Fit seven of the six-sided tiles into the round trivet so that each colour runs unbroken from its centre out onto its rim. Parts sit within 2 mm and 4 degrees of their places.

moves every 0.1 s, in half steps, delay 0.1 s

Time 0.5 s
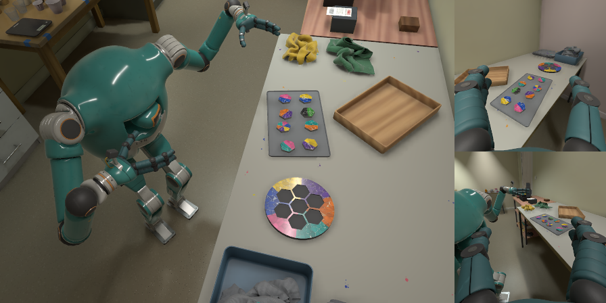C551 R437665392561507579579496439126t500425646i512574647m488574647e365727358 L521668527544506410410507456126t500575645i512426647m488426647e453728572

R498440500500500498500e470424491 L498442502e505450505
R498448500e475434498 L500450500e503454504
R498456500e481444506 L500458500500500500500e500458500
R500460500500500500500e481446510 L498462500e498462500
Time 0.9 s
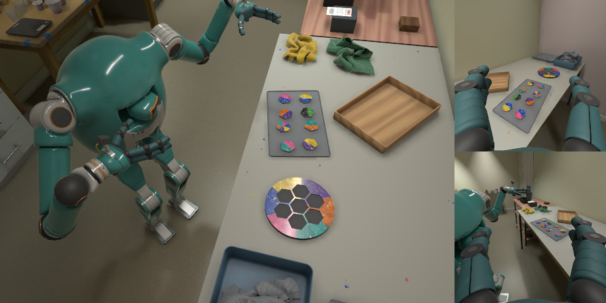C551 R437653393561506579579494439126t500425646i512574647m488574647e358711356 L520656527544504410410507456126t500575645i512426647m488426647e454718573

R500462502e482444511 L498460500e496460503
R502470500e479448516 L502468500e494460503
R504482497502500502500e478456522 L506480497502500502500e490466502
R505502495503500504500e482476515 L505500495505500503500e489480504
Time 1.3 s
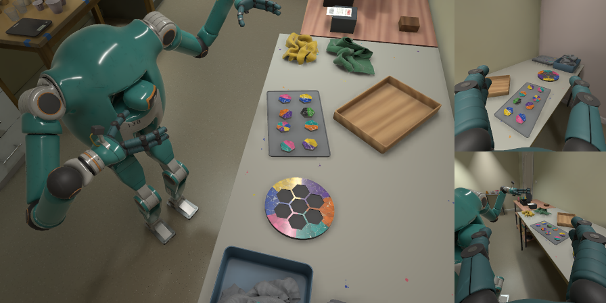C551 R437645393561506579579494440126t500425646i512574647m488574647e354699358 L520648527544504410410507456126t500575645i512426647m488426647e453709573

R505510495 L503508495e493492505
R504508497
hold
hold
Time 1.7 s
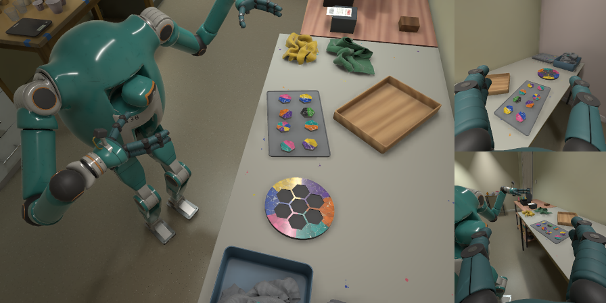C551 R438647392561506579579496439126t500425646i512574647m488574647e352697360 L521650527544507410410507457126t500575645i512426647m488426647e451706574

hold
B505497500
B515492501
B528487502
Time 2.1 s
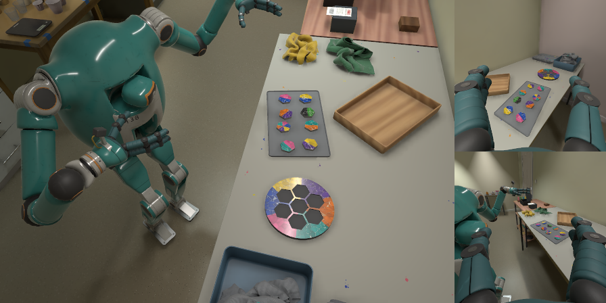C551 R438646392561507579579496439126t500425646i512574647m488574647e352697359 L521649527544506410410507456126t500575645i512426647m488426647e452706573

L504498491 B539481502
B547477502
B552474503
B555473503
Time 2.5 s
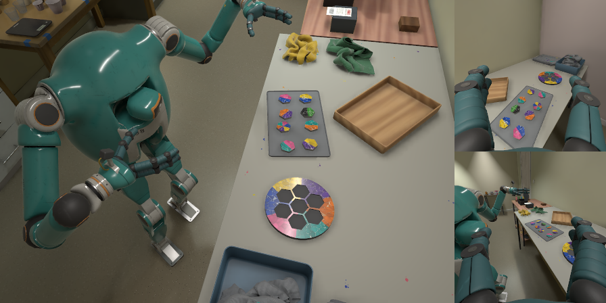C551 R447646373560506580580496440126t500425646i512574647m488574647e360697344 L529649508545507411411507456126t500575645i512426647m488426647e459706558

B556472503
B554473503
B550475503
B542479502
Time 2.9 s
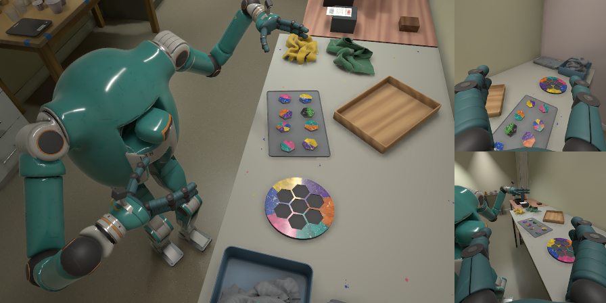C551 R459647349559506580580496441126t500425646i512574647m488574647e373696319 L540649485545507411411507455126t500575645i512426647m488426647e469706534

R497498505500500500500 B533484502
B522489501
B511495501
hold
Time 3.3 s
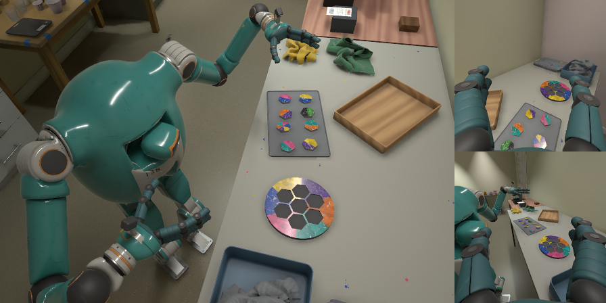C551 R466647335559506581581496441126t500425646i512574647m488574647e380697303 L546649472546507411411507455126t500575645i512426647m488426647e476706519

hold
hold
R502500498
hold
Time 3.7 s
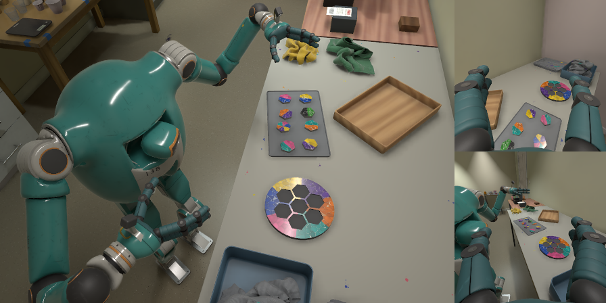C551 R466646337559506580581496441126t500425646i512574647m488574647e381697303 L546649473546506411411507455126t500575645i512426647m488426647e476706518

hold
hold
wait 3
R500500500
hold
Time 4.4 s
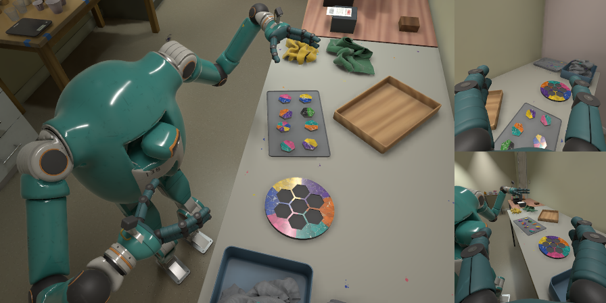C551 R466646336559506580581496441126t500425646i512574647m488574647e381697302 L546649473546507411411507455126t500575645i512426647m488426647e476706518

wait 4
L502504502502500502500t500494500i500506500m500506500
L505510503505500503500t500488500i500512500m500512500
L509516505507502507500t500489500i500512500m500512500
L515524506512502512500t500491500i500511500m500511500
L520534509517502518500t500493500i500511500m500511500
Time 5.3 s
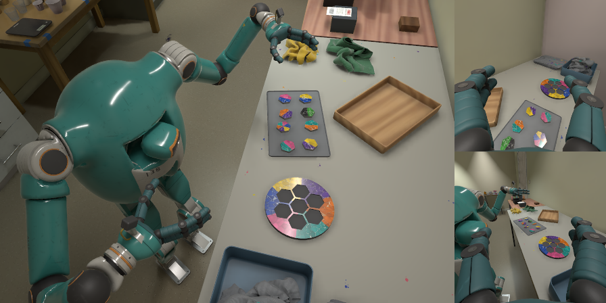C551 R466646336559506580581496441126t500425646i512574647m488574647e381697302 L547651473545511411411506455110t500565646i512437647m488437647e476705519

L522542513521502519500t500494500i500511500m500511500
L525548514528502522500t500494500i500511500m500511500
L527552516530502524500t500493500i500511497m500511497
L527556518530500525500t500493500i500511493m500511493
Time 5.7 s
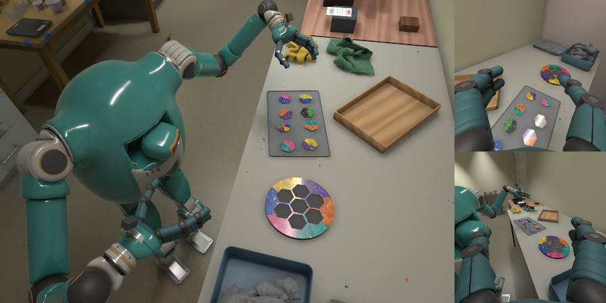C551 R466646336559506580581496441126t500425646i512574647m488574647e381697302 L552660476541531414410500457089t500556646i512450647m488450647e477698525

L528556520532500525500t500492500i500512487m500512487
L526554522534498525500t500491497i500505493m500505493
L524554524534496525500t500491493i500504493m500504493
L522554525536496523500t500491490
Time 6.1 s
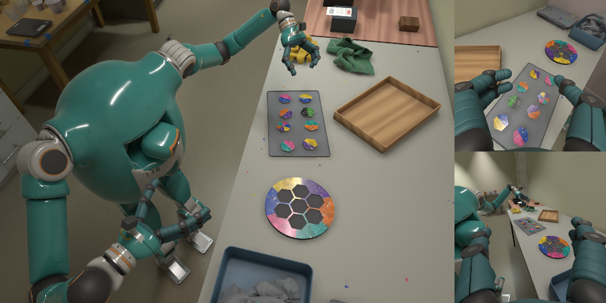C551 R466646336559506580581496441126t500425646i512574647m488574647e381697302 L558673480532557425410493457065t500547645i512465636m488465636e481687531

L521554527538496522500t500495494
L521550529538494522500t500496494
L521548531538492522500t500497495
L519548531540490522500t500498501i500502500m500502500
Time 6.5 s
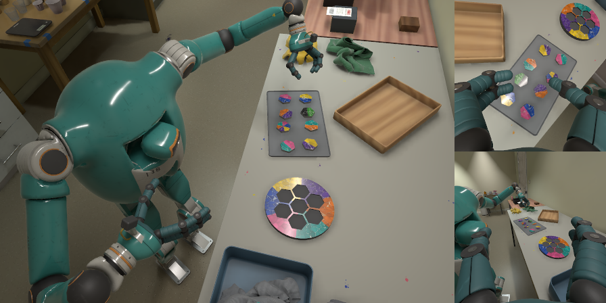C551 R466646336559506580581496441126t500425646i512574647m488574647e381697302 L562685486522580444413490451053t500537636i512467633m488467633e486676534

L520546533540490522500t500501501i500499500m500499500
L518544534540490520500t500499500i500500501m500500501
L515542532537490516500t500499496i500499500m500499500
L513536528532490513500t500499497
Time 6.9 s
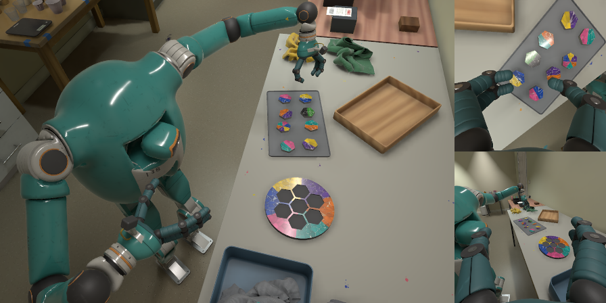C551 R466646336559506580581496441126t500425646i512574647m488574647e381697302 L566696494510596472419492442052t500536635i512467633m488467633e493664533

L510532527528490512500
L508526523522492509500
L507518517517494507500
L506512511513496504500
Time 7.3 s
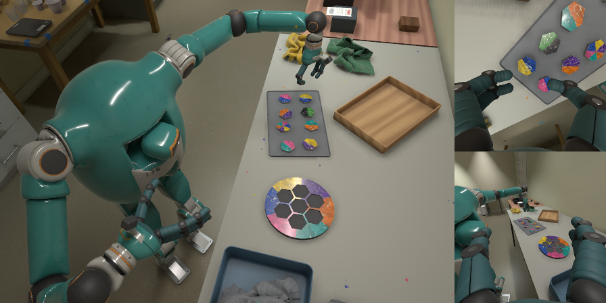C551 R466646336559506580581496441126t500425646i512574647m488574647e381697302 L568704501502600493424497435051t500535632i512466633m488466633e498657531

L503508506
L500504502502498500500
hold
hold
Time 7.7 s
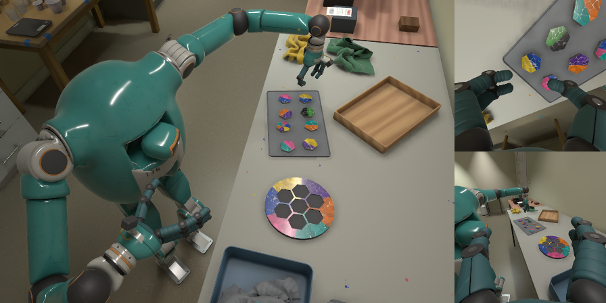C551 R466646336559506580581496441126t500425646i512574647m488574647e381697302 L569705502500600500425500434051t500535632i512466633m488466633e500655530

hold
hold
L500512500500502500500
L498526500
L498548498
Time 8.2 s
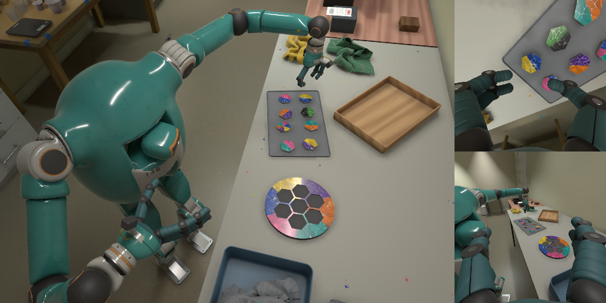C551 R466646336559506580581496441126t500425646i512574647m488574647e381697302 L569707502500600500425500434051t500535632i512466633m488466633e499655530

L498562498
L498558498500502500500e496532499
L498546498
L498532500
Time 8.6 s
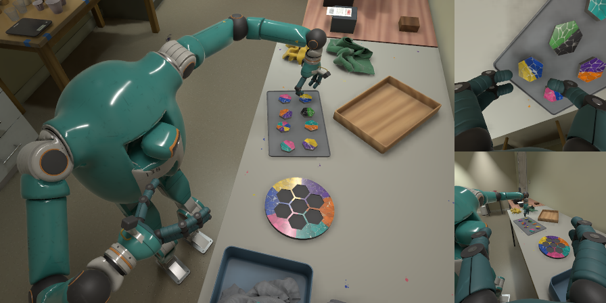C551 R466647336559506580581496441126t500425646i512574647m488574647e381697302 L569719502500600500424500435051t500535632i512466633m488466633e499661529

L500518500
L500508500
hold
hold
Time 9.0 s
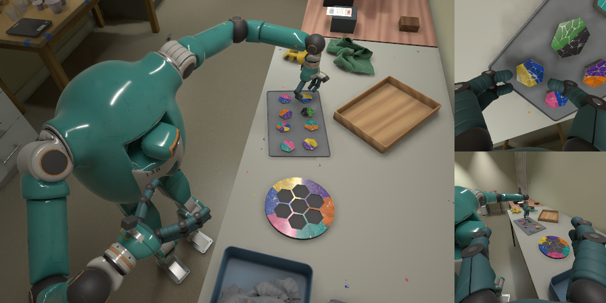C551 R466646336559506580581496441126t500425646i512574647m488574647e381697302 L569723502500600500424500435051t500535632i512466633m488466633e499663529

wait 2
L500508500
L500516500
L500520500
L500522500
L500520500
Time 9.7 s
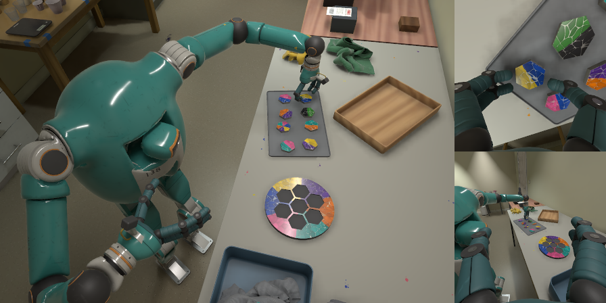C551 R466646336559506580581496441126t500425646i512574647m488574647e381697302 L568725502500600500424500435051t500535632i512466633m488466633e499664529

L500514500
L500508500
hold
hold
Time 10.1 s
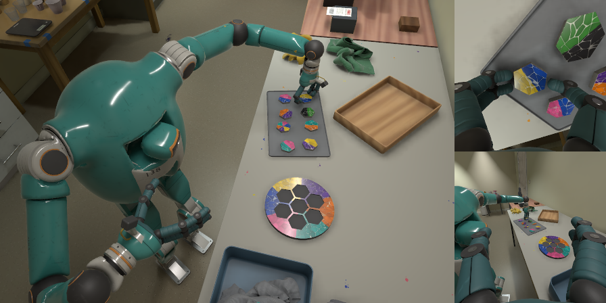C551 R466646336559506580581496441126t500425646i512574647m488574647e381697302 L568729502500600500424500434051t500535632i512466633m488466633e498666529

hold
hold
Lt500495498i500505498m500505498
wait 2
Lt500501500i500504499m500504499
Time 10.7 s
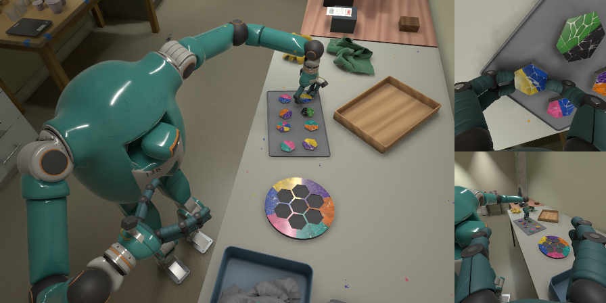C551 R466646336559506580581496441126t500425646i512574647m488574647e381697302 L568729502500600500424500435045t500531630i512470631m488470631e498666529

Lt500503501i500501499m500501499
Lt500499501i500503499m500503499
hold
L500498500t500497498i500503499m500503499
hold
L500498500
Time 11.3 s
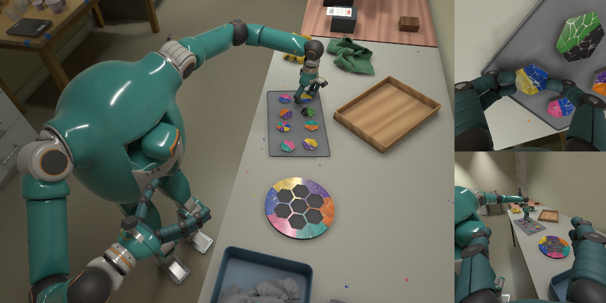C551 R466646336559506580581496441126t500425646i512574647m488574647e381697302 L568729502500600500424500435042t500532631i512472630m488472630e498666529

L500494500t500497499i500503499m500503499
L500490498
L500486500t500496499i500504499m500504499
L500480500t500495498
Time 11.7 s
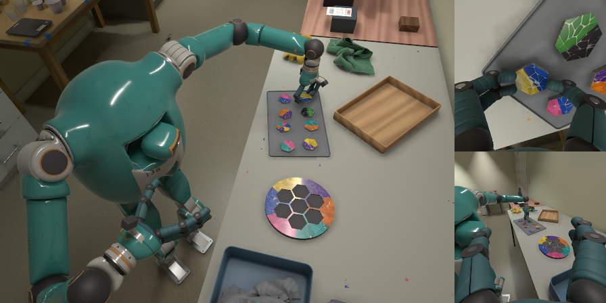C551 R466646336559506580581496441126t500425646i512574647m488574647e381697302 L568728502500600500424500435042t500532630i512473630m488473630e498665529

L499476496
L496476486502502500500t500494498i500505499m500505499
L491478469500504500500i500505498
L486480450500506500500t500493498i500506498m500506498
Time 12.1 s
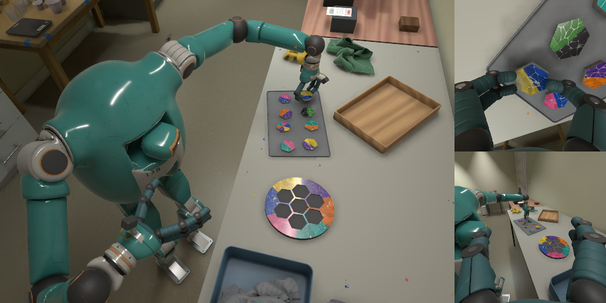C551 R466646336559506580581496441126t500425646i512574647m488574647e381697302 L568723501500600500424500435042t500532630i512473630m488473630e499663529

L480484426500508500500e511506490
L472490403500510500500e519508483
L470496389498510500500e528506475
L468496388500510500500e533510468
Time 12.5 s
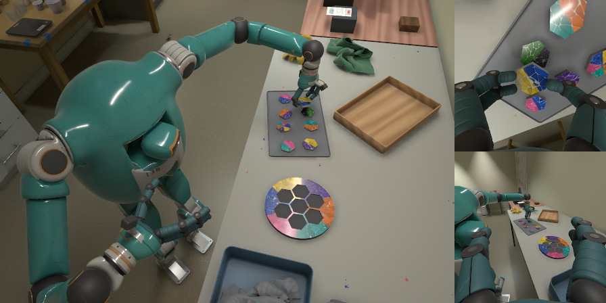C551 R466646336559506580581496441126t500425646i512574647m488574647e381696302 L563719485501600500420501440042t500532630i512473630m488473630e501663527

L467496386500512500500
L468498388498512500500
L468500388498512502500
L468500388498512502500
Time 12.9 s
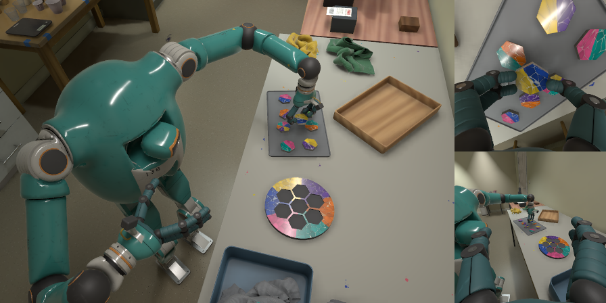C551 R466647336559506580581496441126t500425646i512574647m488574647e381696303 L556719461501600501416501446042t500532630i512473630m488473630e509666519

L467498386498512500500e546526432
L468500388498512500500e545522426
L468500388500512500500e544512420
L468496388500510500500e541504414
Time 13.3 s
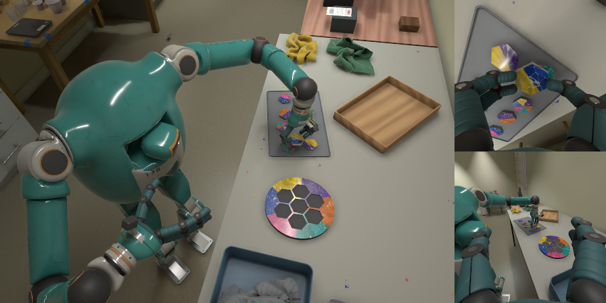C551 R466647336559506580581496441126t500425646i512574647m488574647e381697302 L549719436500600500411500454042t500532630i512473630m488473630e520672504

L468498388498510500500e538498411
L468502390498512500500e531504406
L468502390498512500500e527500402
L468502388500512500500e520502398
